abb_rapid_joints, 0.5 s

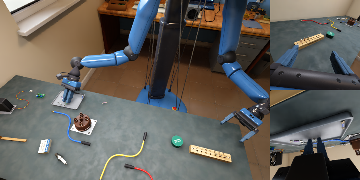R joints 79 10 85 35 -65 127, 296 -714 23, 60 -38 -70, 53 85 0, 16. L joints 11 18 70 70 -78 92, 612 110 76, 36 -87 -34, -92 -38 0, 94. Torso joints 672. Base. Camera 849 -411 708, -65 11 -75, 14 99 3
T_ROB_R: MoveAbsJ [78.9,10.3,85.2,34.9,-65.1,126.9], vmax, fine, tool0;
T_ROB_R: g_MoveTo 15.5;
T_ROB_L: MoveAbsJ [11.0,17.5,70.2,70.0,-78.5,91.9], vmax, fine, tool0;
T_ROB_L: g_MoveTo 94.0;
Set_torso [672.3];
Set_base [0.0,0.0,0.0];

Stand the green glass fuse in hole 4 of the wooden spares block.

T_ROB_R: MoveAbsJ [79.0,10.2,85.4,34.9,-65.2,126.9], vmax, fine, tool0;
T_ROB_R: g_MoveTo 9.7;
Set_base [0.0,-0.1,0.0];
